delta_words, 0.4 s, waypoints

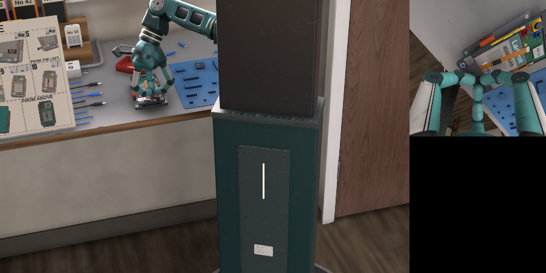R -187 939 1648, 2 100 1, 72 -2 69, 11, tips 0 -14 136, 12 7 137, -12 7 137. Base. Camera 979, -3 55 83, 100 5 0

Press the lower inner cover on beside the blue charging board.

R left 6 down 4 near 8 close 11t500504497i494496495m507496495 B500500500
